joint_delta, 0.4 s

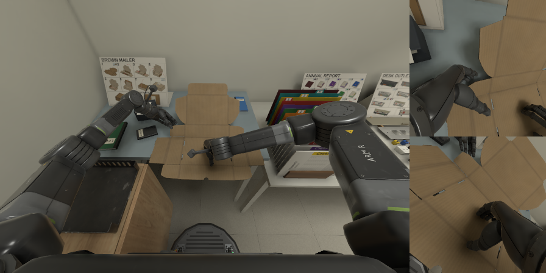R joints 86 22 -116 108 37 -63 95, 436 -20 18, -2 0 -100, 98 21 -2, 72, tips 15 3 125, 21 90 125, 4 90 125, -13 91 122, -28 92 108. L joints 64 30 -57 50 91 -69 33, 601 173 76, -36 -68 -63, -86 -1 51, 93, tips 15 5 125, 21 -102 125, 4 -104 125, -13 -101 122, -28 -100 104. Torso joints 372. Base. Head 0 49. Camera 71 1 586, 66 0 -75, 0 -100 0

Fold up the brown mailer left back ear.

R494497496488513512489504t500500500i500500500m501507502r500500500l500501500 L516518439576390510484494t500501500i500503500m500505500r500502500l500498499 B500500500
